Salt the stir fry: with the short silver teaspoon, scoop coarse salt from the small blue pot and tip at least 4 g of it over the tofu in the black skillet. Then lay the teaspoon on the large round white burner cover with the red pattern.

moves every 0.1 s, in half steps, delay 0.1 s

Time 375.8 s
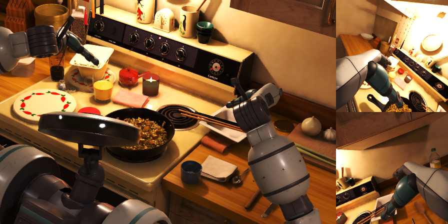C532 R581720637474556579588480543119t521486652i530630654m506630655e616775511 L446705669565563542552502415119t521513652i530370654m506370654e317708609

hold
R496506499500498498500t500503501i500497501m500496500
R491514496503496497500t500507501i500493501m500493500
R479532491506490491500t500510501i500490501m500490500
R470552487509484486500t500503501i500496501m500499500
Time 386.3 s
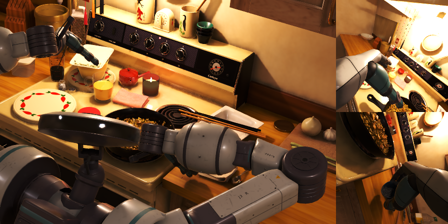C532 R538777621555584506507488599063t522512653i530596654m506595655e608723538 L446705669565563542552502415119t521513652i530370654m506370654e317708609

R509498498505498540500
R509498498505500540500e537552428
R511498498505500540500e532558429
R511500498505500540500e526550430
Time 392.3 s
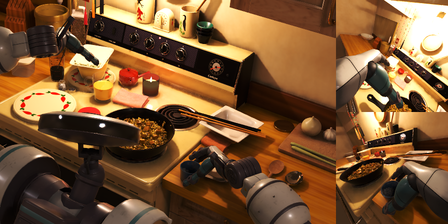C532 R540784621433570523523490597098t521499653i530617655m506617655e620760479 L446705669565563542552503415085t521514652i522371653m509446593e317707609

R502486498 L507506504503508497500t500495501i500512502
R505472497 L512514509508514494500t500492501i500514501
R508462494 L518518512510520490500t500490501i500512500
R516452485 L523524515515526487500t500490501i500510500
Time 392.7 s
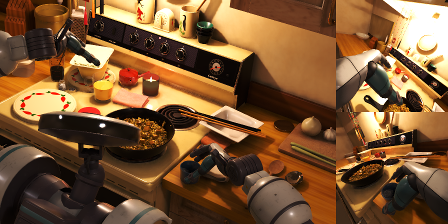C532 R541779620433570523523490597098t521499653i530617655m506617655e620758478 L449707670571559538544505410069t522506653i522386654m509446593e316718612

R524448475 L529528515517530487500t500490500i500510499
R538448457 L534530514519532488500t500489500i500511494
R550452444e489472424 L534528512522530486500t500489500i501511488
R555458428e482472406 L537530510523530487500t500491498i502510484
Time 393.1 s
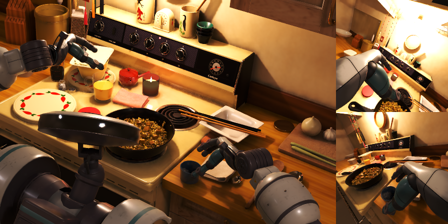C532 R547770614433570523523490597098t521499653i530617655m506617655e619755472 L455711673582549529527513404051t522494653i522399651m509446593e315736617

R553466420 L539530509525530489500t501490492i503509487
R547478410 L541534507525530491500t502489485i502509493
R542484403 L544532504526528492500t502490482i502509497
R538492396 L545534502528526494500t501492487i501506499
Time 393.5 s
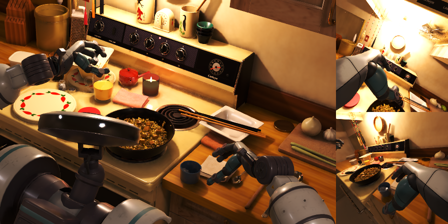C532 R557763596433570524524490597098t521499653i530617655m506617655e614750451 L464717674590539518507528404031t524480643i525412636m509446593e317758621

R534496393 L547532500528526494500t500492494i500505500
R528498402 L549532499528526496500t500490498i500505500
R525498417 L550532497529524498500
R517500442 L548532495529522500500t500494500
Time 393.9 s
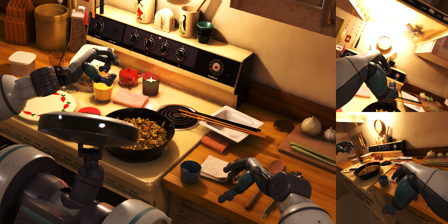C532 R564762576433570524524489597098t521499653i530617655m506617655e602746427 L474723673594534509491547412017t524470633i526419635m509446593e318765621

R510502463e476502468 L549532493527520500500t500499500
R506502483e489506485 L551532493526518502500t500499500e530538529
R503500495 L556532490530518505500t500498500
L561532485531518507500t500500499i500501500
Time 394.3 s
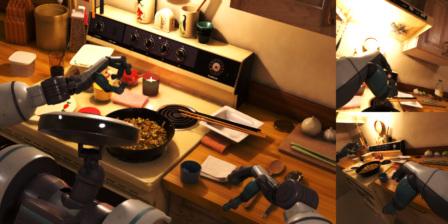C532 R566762568433570524523490597098t521499653i530617655m506617655e596745418 L486731671594534502477566428012t524466633i526420635m509446593e324770628

L564534482533518509500t501497499i501504499m500500498
L564534480532518511500t500498500i500501500m500500499
L562532481530516513500t500498500i500501500e542502540
L560532479528514514500t500500501i500498501m500500501e545502539
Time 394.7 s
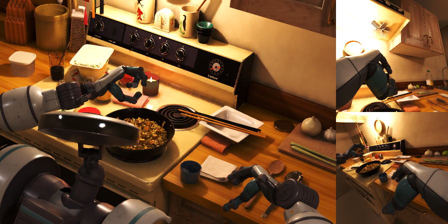C532 R566762568433570523523490597098t521499653i530617655m506617655e596745418 L499738666591541499464578449009t524463633i526422635m509446592e334773636

L563532477528514514500t500499500e546496541
L563530477529514517500i500499500e548488542
L563532475527514518500e550484542
L565530474526514520500e554474543
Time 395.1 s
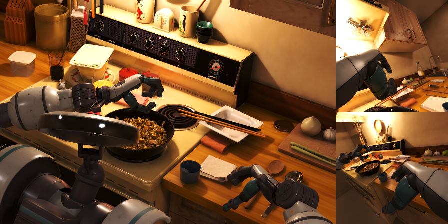C532 R566762569432570523523490597098t521499653i530617655m506617655e596745418 L511744662587550499453582467009t524463633i526421635m509446593e342773643

L568532472525514524500
L568532470525514526500
L571534469525514526500
L574534470522514528500
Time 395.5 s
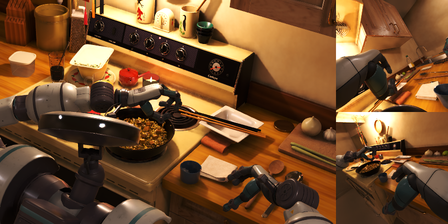C532 R566762568432570523523490597098t521499653i530617655m506617655e596745418 L527753655576565502436576491008t524463633i526421635m509446593e358766654

L576532470520514529500
L576532470520516531500
L574532470518516531500
L574530472516516528500e599466533
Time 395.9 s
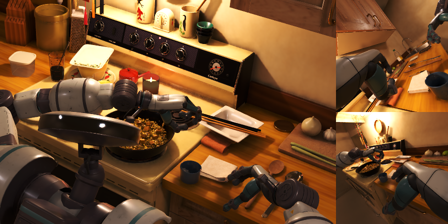C532 R566762569432570523523490597098t521499653i530617655m506617655e596745418 L540760650563577504423563507008t524463633i526421635m509446593e373762661

L572530473514516528500
L571528475512516529500
L571530475512516529500
L573530477509518531500
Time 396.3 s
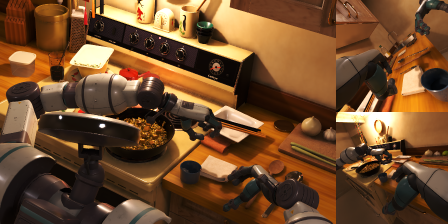C532 R566762569432570523523490597098t521499653i530617655m506617655e596745418 L555767644546588505413544522008t524463633i526421635m509446593e395755667

L575532478508520530500
L577530478506522530500e626472498
L578532481503522531500e629476490
L578530483503522531500e631480482
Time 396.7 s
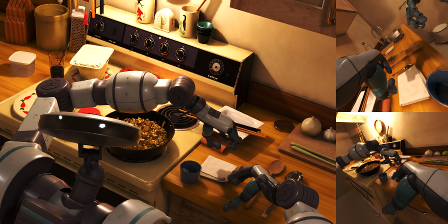C532 R566762569433570523523490597098t521499653i530617655m506617655e596745418 L571775639524597504410521539008t524463633i526421635m509446593e427749667

L576534482502524529500e633488475
L569528485501522525500e622490470
L560526489497520522500e608494467
L544518494498516516500
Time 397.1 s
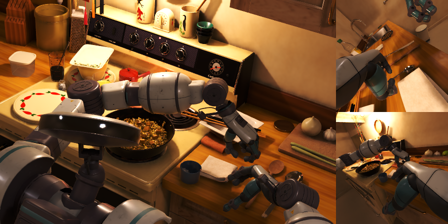C532 R566762569432570523523490597098t521499653i530617655m506617655e596745418 L584780636507600501415505553008t524463633i526421635m509446593e447748663

L528512494500510510500
L513506497501504506500
L504502499
hold
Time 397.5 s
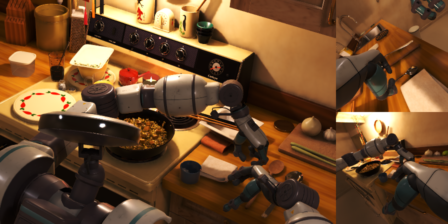C532 R566762568432570523523490597098t521499653i530617655m506617655e596745418 L589783635499600500419499558008t524463633i526421635m509446593e460747658

hold
hold
L500500500
hold
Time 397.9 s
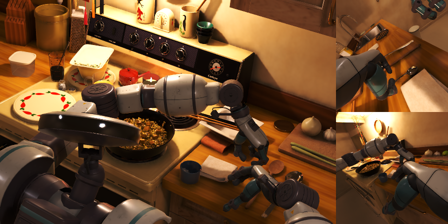C532 R566762568432570523523490597098t521499653i530617655m506617655e596745418 L589783635500600500419499558008t524463633i526421635m509446593e460747658

hold
hold
hold
hold
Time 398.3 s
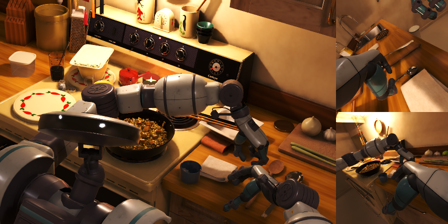C532 R566762569432570523523490597098t521499653i530617655m506617655e596745418 L589783635500600500419499558008t524463633i526421635m509446593e460747658

hold
L500510500
L500520498
L500532498
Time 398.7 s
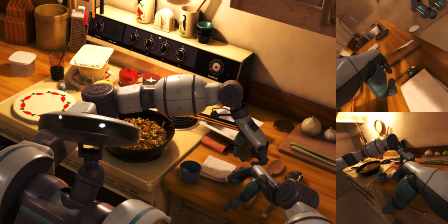C532 R566762568432570523523490597098t521499653i530617655m506617655e596745418 L589785635500600500419499558008t524463633i526421635m509446593e460748658

L500538498
L500538498
L500532498
L500524498e496508501
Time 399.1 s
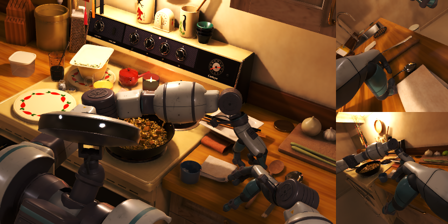C532 R566762569432570523523490597098t521499653i530617655m506617655e596745418 L589791635499600500418499558008t524463633i526421635m509446593e460752658

L500518500e496504501
L498516500e496506501
L498518500e496508501
Li499499502
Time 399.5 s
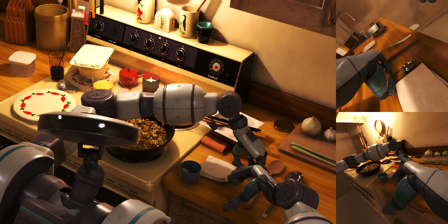C532 R566762568432570523523490597098t521499653i530617655m506617655e596745418 L589793634500600500418500558008t524462633i526422634m509446593e459753658

Lt500501501i499498503
Li499498502
Lt501498500i500500501m500500499
Lt501496499i500502500m500501496
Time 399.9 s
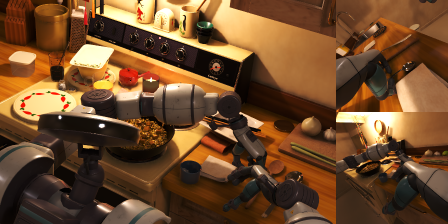C532 R566762568432570523523490597098t521499653i530617655m506617655e596745418 L589793634500600500418500558008t524462632i526422633m509446593e459753658

hold
Lm500500496
Lm500500496
Lm500500496
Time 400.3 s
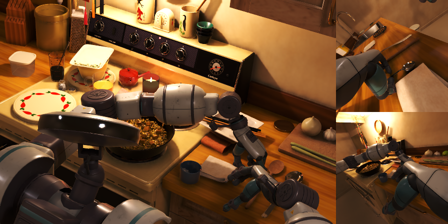C532 R566762568432570523523490597098t521499653i530617655m506617655e596745418 L589793634500600500418500558004t524459631i527423633m509446588e459753658

Lt500500501i500500502m500500496
Lt500501501m500500496
Lm500499498
Lt500502501i500499502m500499500
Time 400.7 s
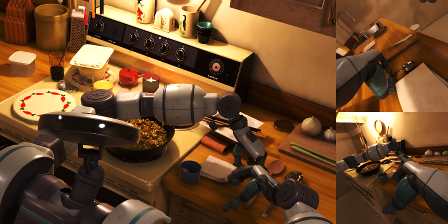C532 R566762568432570523523490597098t521499653i530617655m506617655e596745418 L589793634500600500418501558003t525459631i527423633m509446583e459753658

Lm500499503
Lm500500504
Lm500500504
Lm500500503
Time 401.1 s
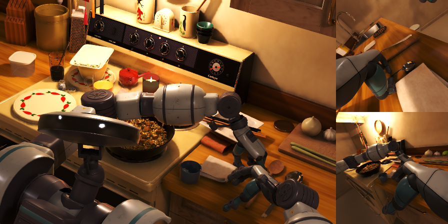C532 R566762568432570523523490597098t521499653i530617655m506617655e596745418 L589793634500600500418501558004t525459631i527423633m509446586e459753658

Lm500500503
hold
Lm500500502
L498514502t499503501
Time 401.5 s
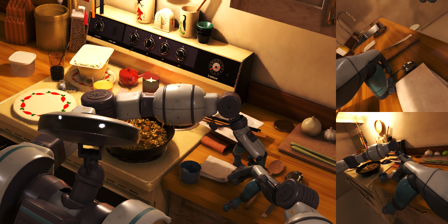C532 R566762568432570523523490597098t521499653i530617655m506617655e596745418 L589793634500600500418501558004t525459631i527423633m509446589e459753658

L498508502i499498502
L498504502t500501501i500500502m500500501
Lt501494498i501506499m500500499
L500504502t502487495i502512496m500500496
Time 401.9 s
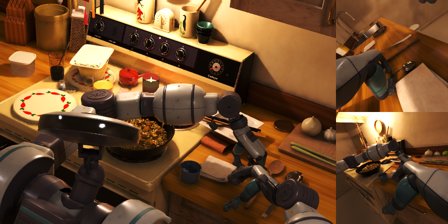C532 R566762568432570523523490597098t521499653i530617655m506617655e596745418 L589793634500600500418500558004t524460632i527424633m509446590e459753658

Lt502483493i503515494
L500502500t501486495i502512495m500500496
Lt501490497i501509497m500500496
Lt501493498i501507498m500500496
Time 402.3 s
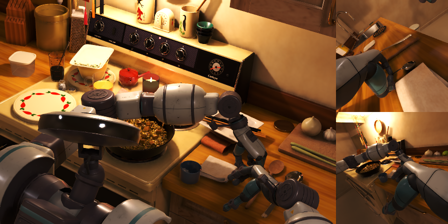C532 R566762568432570523523490597098t521499653i530617655m506617655e596745418 L589793634500600500418500558000t525451630i528430632m509446585e459753658

Lt501495499i501506499m500500496
L500504500t501497500i501504500m500500499
L500498500t500500501i500502501m500500501
L500490500t500501501i499500501m500500503
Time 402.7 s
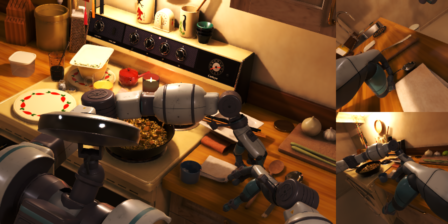C532 R566762568432570523523490597098t521499653i530617655m506617655e596745418 L589793634500600500418500558000t525452631i528431634m509446582e460752658

L500482500m500500504
L500476500t500498500i500501500m500500504
L500474500t500498500
L500472500m500500502
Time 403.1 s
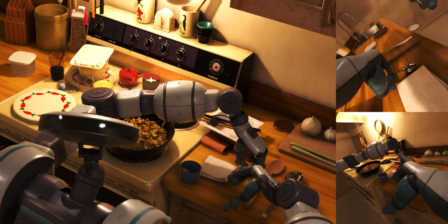C532 R566762568432570523523490597098t521499653i530617655m506617655e596745418 L589789634500600500418500558000t525452632i527431634m509446587e460751658

L500460500i500502499e498474500
L498446500500502498500t500498500i500503499e500466500
L491436496505504497500t500497499
L481438492508508494500i501504498m500500499
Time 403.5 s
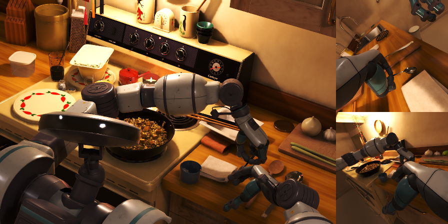C532 R566762569432570523523490597098t521499653i530617655m506617655e596745418 L588778634501600502419500559000t524451632i527431635m509446588e459745658

L470444487513514489500t501495498i501505498
L462456485518520486500
L457464482522524484500i501506497m500500499e451482516
L453468481522524482500t501494497e447484517
